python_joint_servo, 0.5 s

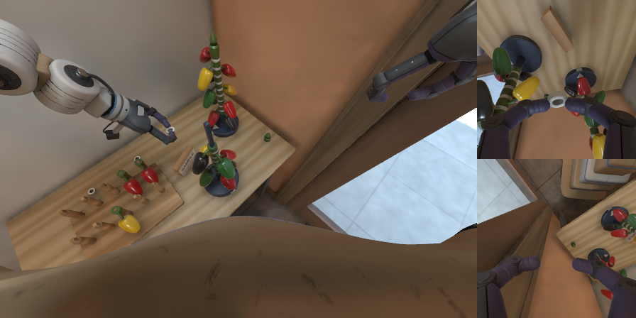R joints 159 44 -117 133 -74 41 84, 286 -280 1218, 15 0 -99, -4 100 0, 39, tips 0 -28 130, 0 27 131. L joints 104 47 -112 122 -47 -5 10, 391 174 1021, 24 -42 -88, 88 48 1, 18, tips 0 19 130, 0 -16 131. Torso joints 586. Base. Camera 79 -3 1435, 45 -3 -89, -6 -100 0
right.servo_j([2.772, 0.763, -2.038, 2.326, -1.286, 0.723, 1.457])
right.gripper.move(0.039)
right.move_thumb(0.000, -0.028, 0.130)
right.move_index(0.000, 0.027, 0.131)
left.servo_j([1.817, 0.828, -1.955, 2.122, -0.820, -0.079, 0.181])
left.gripper.move(0.018)
left.move_thumb(0.000, 0.019, 0.130)
left.move_index(0.000, -0.016, 0.131)
torso.move(0.586)
base.move(0.000, 0.000, 0.000)

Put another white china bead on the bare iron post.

right.servo_j([2.770, 0.764, -2.039, 2.329, -1.284, 0.718, 1.460])
right.move_index(0.000, 0.028, 0.131)
left.servo_j([2.099, 0.625, -1.766, 2.355, -0.972, 0.043, 0.758])
left.gripper.move(0.003)
left.move_thumb(0.000, 0.007, 0.123)
left.move_index(0.000, 0.002, 0.120)
torso.move(0.588)
